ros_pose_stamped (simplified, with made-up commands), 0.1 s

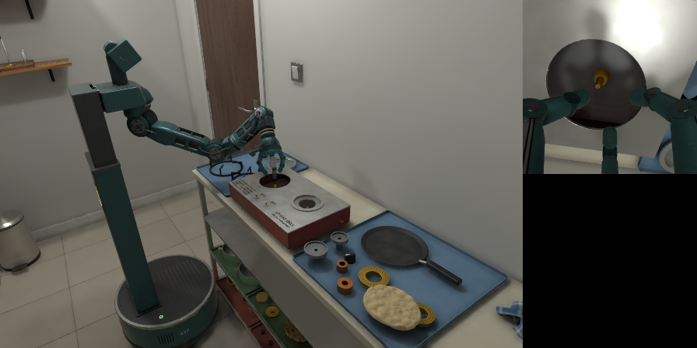R 487 -398 113, 5 -6 -100, 40 92 -4, 53, tips 0 -35 153, 30 17 153, -30 17 152. Base. Camera -194 -1537 789, 43 78 -46, 86 -51 -7
pose: {position: {x: 0.4869, y: -0.3978, z: 0.1126}, orientation: {x: 0.204, y: 0.978, z: -0.027, w: 0.029}}
gripper: {position: 0.0528}
thumb: {thumb_x: 0.0000, thumb_y: -0.0352, thumb_z: 0.1525}
index: {index_x: 0.0298, index_y: 0.0172, index_z: 0.1528}
middle: {middle_x: -0.0298, middle_y: 0.0172, middle_z: 0.1523}
base: {forward: 0.0000, left: 0.0000, turn_left: 0.000}

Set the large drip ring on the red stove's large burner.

pose: {position: {x: 0.4989, y: -0.3867, z: 0.1204}, orientation: {x: 0.186, y: 0.982, z: -0.027, w: 0.030}}
gripper: {position: 0.0849}
thumb: {thumb_x: 0.0000, thumb_y: -0.0527, thumb_z: 0.1525}
index: {index_x: 0.0459, index_y: 0.0262, index_z: 0.1528}
middle: {middle_x: -0.0458, middle_y: 0.0262, middle_z: 0.1523}
